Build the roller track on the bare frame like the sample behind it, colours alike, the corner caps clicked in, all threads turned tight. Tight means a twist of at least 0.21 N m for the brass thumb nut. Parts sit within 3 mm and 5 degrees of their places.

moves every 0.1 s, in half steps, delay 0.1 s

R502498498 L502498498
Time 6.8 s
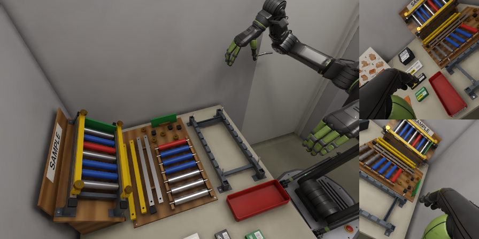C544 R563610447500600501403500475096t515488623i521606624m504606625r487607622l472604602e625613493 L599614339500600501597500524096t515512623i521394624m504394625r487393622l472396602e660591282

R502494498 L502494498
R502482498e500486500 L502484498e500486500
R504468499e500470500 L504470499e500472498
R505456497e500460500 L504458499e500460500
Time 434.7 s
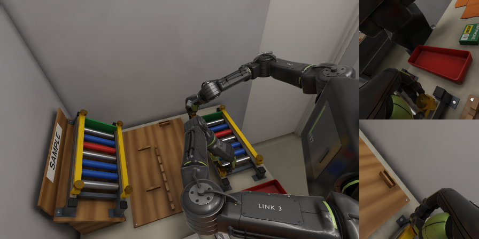C544 R508672432500600500439500579000t528554616i522559625m506561625r490543556l478542551e592618449 L532671355500600501403500523021t507469622i523428626m506438625r490457556l478458551e510609291

R511496491t488495503i499490497m499492497 Li500501499
R513494490t488492504i499492497m500494498 Lm501500499
R513490490t487489505i499494498m500495498 Li500502499
R513486490t487487505i499495498m500496498
R511484491t487486505m500496498r500499501l501500501
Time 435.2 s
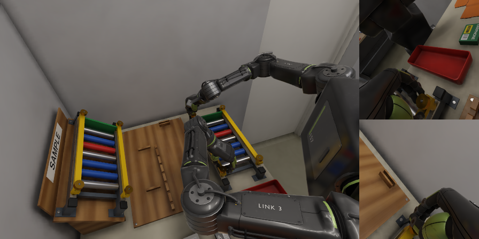C544 R508672432500600500440500580000t529553617i524559626m507562626r490543556l478542551e592618449 L532671355500600500403500523022t506469621i523428625m506437624r490457556l478458551e510609291

R510484493t488487505i499495498r500499502l501499502 Li499502500m501501500
R508490494t494492503i499496499m500496499r500499503l501499503
Rr500499503
Rt499498501i500499500l500499502 Li500501500
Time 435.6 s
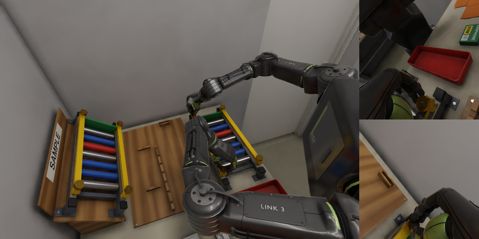C544 R509669432500600500439500580006t516539623i523557625m507564626r490542558l479541553e592617450 L533671355500600500403499524021t506469621i522430625m506437624r490457556l478458551e510609291

Rt499497501i501502500m500498500r500499504l500499504
Rl500499503
R500496496
Rt500491500i500509500m500508500r500500502l500500502 Lm500502500
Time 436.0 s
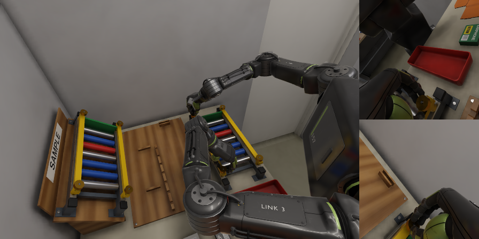C544 R509669432501600500439500579006t515536624i524557625m507558625r490541562l478540557e592617449 L533671355500600500403500524021t506469621i522430625m507437624r490457556l478458551e510609291

Rt500488500i500512500m500511500r500500502 Li501501501
Rr500500502
Rr500500502l501500501
hold
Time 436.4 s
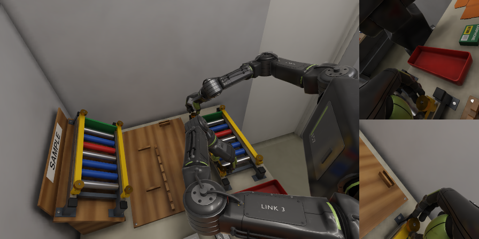C544 R509669432501600500439500579027t515526624i524568625m507568625r490541565l478539558e592617449 L533671355500600500403500524021t506469621i523430626m506437624r490457556l478458551e510609291

Rr500499501
Li500501499
R501496497 Lm501502499
R501494497
Li499501500
hold
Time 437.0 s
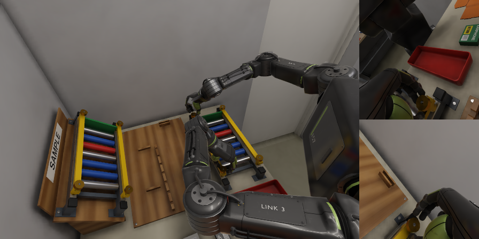C544 R509669432501600500439500579030t515524624i524570625m507569625r490540566l479539559e591617449 L533671355500600500403500524021t506469621i523430625m506437624r490457556l478458551e510609291

Lm501503499
hold
Lm500503499
Li500502499
R500496496
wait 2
R501498497500498500500m500499500 Li500501500
R500500500500492500500t500502500
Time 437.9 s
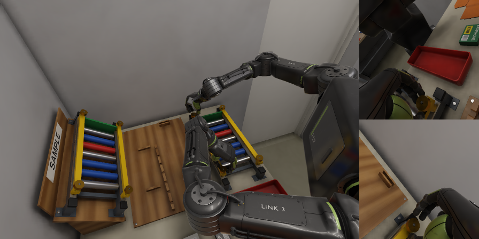C544 R509668432501600500439500579030t515524624i524570625m507569625r490540566l479539559e591617449 L533671355500600500403500524021t506469621i523430625m506437624r490457556l478458551e510609291

R499504503500482500500t501508499i499497500m500497499r500500498l500500499
R501506502501458502500t500502500i499500500m500499500r500501500l500500501
R502506499501438502500t501508498i499497499m499496499r500501498l500500499
R501504497500430500500t500497501i500500501m500501501r500500501l500500501
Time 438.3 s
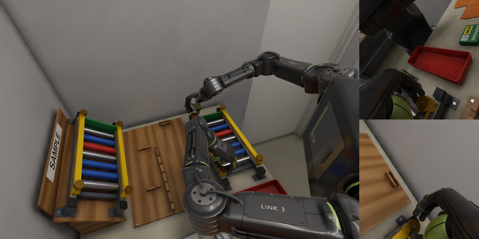C544 R509670432501600500427500568024t515529624i523568625m507567624r490540565l479539559e595616451 L533671355500600500403500524021t506469621i523430625m506437624r490457556l478458551e510609291

R501504497500428500500i501500501e539482514
R502504499500430500500t499495501m500503501
R501502497498436501500 Li500501500
R501502497498444501500
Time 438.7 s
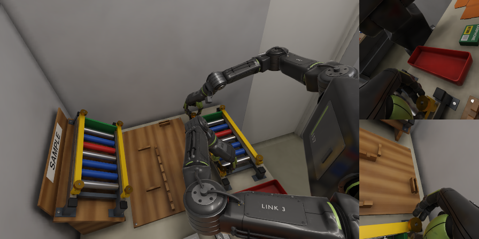C544 R509671432501600501402501521027t515526624i524568626m506568625r490540566l478539560e604613454 L533671355500600500403500524021t506469621i523430625m506437624r490457556l478458551e510609291

R501500497501452502500
R501498497501472502500
R501498497500490500500
R501498497
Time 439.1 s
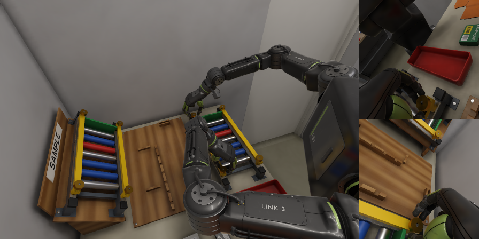C544 R509672432500600500401500487028t515525624i524568626m506569625r490540566l478539560e606612455 L533671355500600500403500524021t506469621i523430625m506437624r490457556l478458551e510609291

hold
Rt500506500i500494500m500495500
hold
Ri500494500m500495500
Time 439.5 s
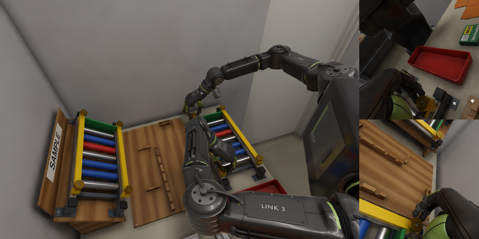C544 R509672432501600500401501486024t515527624i524565626m506566626r490540566l478539560e605612455 L533671355500600500403500524021t506469621i523430625m506437624r490457556l478458551e510609291

Rt500499500i499499500m500494500
Rt501507498i499495498m500497498 Li500501501
Rt502520494i498489496m500492496r500500497l501500498
Rt503529490i498485495m500489494
Rt502523492i498488496m500491496r500500497l501500497 Lm501503499
R502496495500504500500r500500497 Li499502499
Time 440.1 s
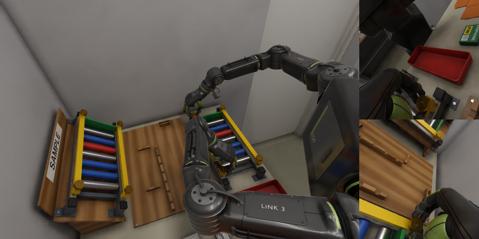C544 R509672432501600500401501486019t515529624i524563625m506563625r490540565l479539559e605612455 L533671355500600500403500524021t506469621i523430626m506437624r490457556l478458551e510609291

R504498494500520500500t503521493r500500497l501500498
R507498495502538499500i498487496m499490496r500500497l500500498
R506498493502548499500t505524491i498486495m499488495r500500497l500500498
R504498494500550500500t507526490i497484495m499485494l500500498e488504497 Li500501499
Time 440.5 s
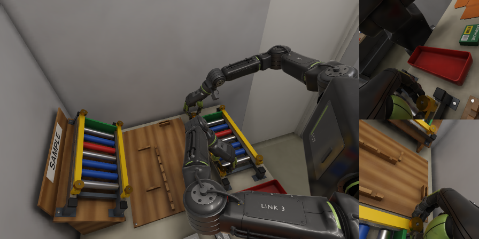C544 R509672432501600500400501501019t512530624i524564626m507565625r490540561l479539555e606612455 L533671355500600500403500524021t506469621i522430626m507437624r490457556l478458551e510609291

R503498497500550500500t510529488i497484494m499483492r500501497l500501498
R503498497502548499500t512528489l500501498
R504498498502532499500t514529489m499482492l500501498
Rt511528489i497486495m499480491r500501499 Li501502500m500503499
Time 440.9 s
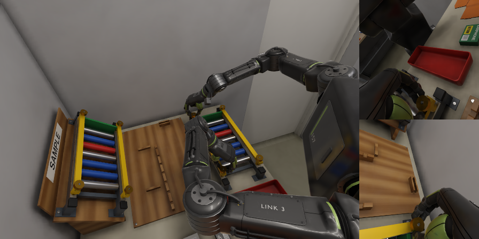C544 R509672432500600500405500532018t508531623i524562625m507566626r490540558l479540553e602614453 L533671355500600500403500524021t506469621i522430625m507437624r490457556l478458551e510609291

hold
hold
R504498500500514500500i497487495r499501499l500501499 Li500501500
R504498500500528500500
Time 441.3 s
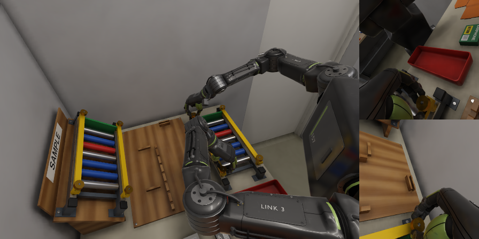C544 R509672431500600500409500540017t513532623i524561625m508566626r490541557l478541552e602614453 L533671355500600500403500524021t506469621i523430625m506437624r490457556l478458551e510609291

R504498500502532499500
R504498500501530497500t511528489r500501500
R505498502501520497500
R506498504502510499500t513528489i498489496m497478490
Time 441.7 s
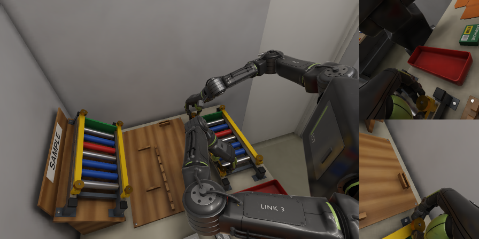C544 R509672431500600500418500557016t511532623i524559625m508567626r490542556l478542551e598616452 L533671355500600500403500524021t506469621i523430626m506437624r490457556l478458551e510609291

Li499501499
hold
Rt511521492i498492497m497482493 Lt502507501i499496500m500493499r500501502l500501502
Rt504507498i499497499m499494498 Lt505519503i500483500m500482500r500503503l500502504
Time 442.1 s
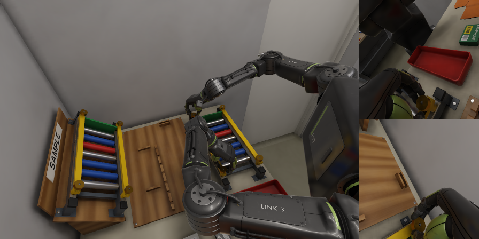C544 R509672431499600500420499559016t511532623i525559625m509568626r490543556l478542551e598617452 L533671355500600500403500524021t507469621i522430625m506437624r490457556l478458551e510609291

Rt500499500i500501500m500501500 Lt506519503i501481500m500477500r500502506l500501503
Rt500497500i500503500m501503500 Lt505514501i501490500m500481500r500501504l501502503
Rt500495500i500505500m500504500 Lt504506500i501499500m500493501l501502503
Rt502482500i501518500m499515499r500499502l500498504 Lm500500501r500500502l501501503
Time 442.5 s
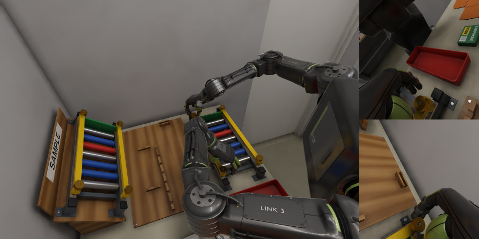C544 R509672431500600500420500560021t511530623i525561625m509570626r490543556l478542551e598616452 L532671354500600500403500524059t512488624i523413625m506415624r490460561l478460555e510609291

Rt503480501i499525500m498519499r500498506l500499503 Li500502500m500503501r500500502
Rt503485501i499524499m498511499r500499504l501498506 Li500501500r500500502l501500502
R500496496i498509500m499502500r500499503l501499504 Lr500500502l500500502
Rt501498500i499499500m499497500r500500502l500500503 Lr500500502
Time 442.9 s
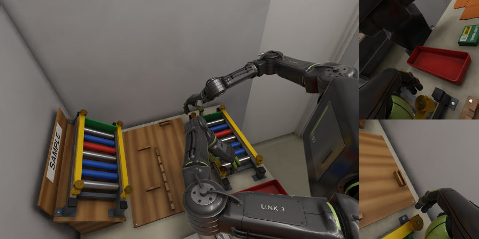C544 R509672432500600501421500561062t514510624i525588625m507587625r490541561l478540556e598616452 L532671354500600500403500524060t515490624i523415625m506415625r490460564l479462558e510609291

Rl500500502 Lr500500502
Rt501500500r500500502
R502492499r500500502 L503492497
R504472498r500500502l501500501 L503470488500498500500
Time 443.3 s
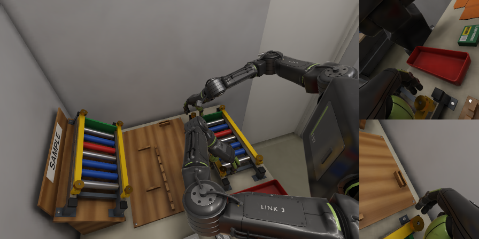C544 R509672432500600501421500561060t515509624i524585625m506585625r490541563l478539558e598616452 L532671354500600500403500524060t515490624i523415625m506416625r490460566l478461560e510609291

R505448496500498500500r500500502l501500501 L509448474500492500500e490468472
R513432494500494500500 L518446446500484500500e486462432
R525424491500490500500 L526452419500476500500
R544428490500490500500r500499501 L527454407500470500500
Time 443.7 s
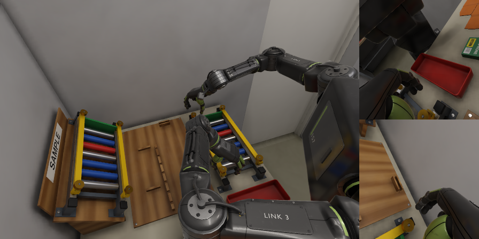C544 R511661432500600501419500558060t515509624i524585625m506585625r490541565l479539559e599613453 L535662346499600500401499515060t515490624i523415625m506416625r490460566l478461560e508604283

R560438487499488498500e548464516 L529456407502470499500
R563450490499490498500 L530456408501470497500
R557462490500492500500 L530456408499470498500e525474387
R534478492 L526460414498474501500e533474396
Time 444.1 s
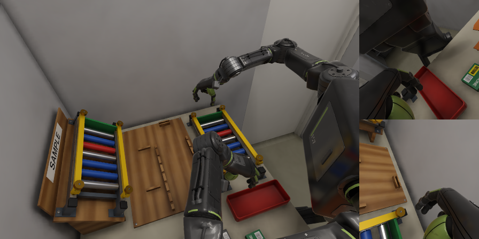C544 R523649430500600500415500552060t515509624i524585625m506585625r490540566l479539559e609606456 L541652325499600501400499492060t515490624i523415625m506416625r490460566l478461560e509599257

R511494495 L522466425500480500500e536480408
L513480455499488498500
hold
R500500500
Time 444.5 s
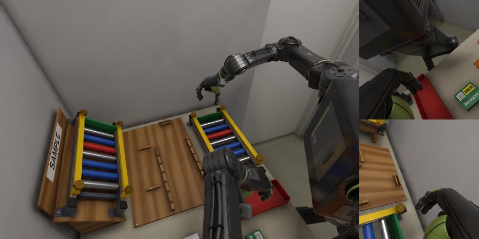C544 R526647429500600500414500551060t515509624i524585625m506584625r490540566l479539559e613604457 L545646313499600500402499479060t515490624i523415625m506416625r490460566l478461560e516595237

hold
hold
hold
R504496498 L503498497
